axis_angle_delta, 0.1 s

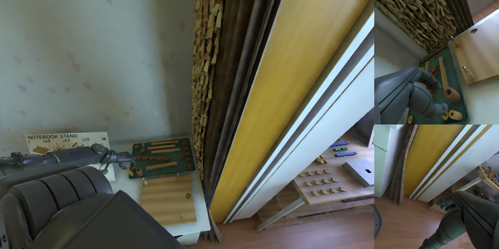R 222 -260 735, -9 -3 -100, 95 29 -10, 81, tips 13 -10 103, 18 89 104, 3 90 105, -11 90 102, -24 88 86. L 270 540 871, 0 -1 -100, -91 42 0, 28, tips 13 -19 104, 20 -59 105, 6 -60 105, -8 -34 55, -18 -33 49. Base. Head 35 45. Camera 117 49 1598, 58 41 -70, 58 -81 0

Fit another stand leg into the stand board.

right position: 0.0 0.0 0.0; rotation: 0.61 0.79 0.04 0.1
left position: -0.2 2.0 -1.3; rotation: 0.03 -0.01 1.00 15.4; gripper: 2.8; thumb: 0.0 0.0 0.0; middle: 0.0 0.0 0.0; ring: 0.0 0.0 0.0; little: -0.1 0.0 -0.1
base: 0.0 0.0 0.0
head: -0.1 0.0
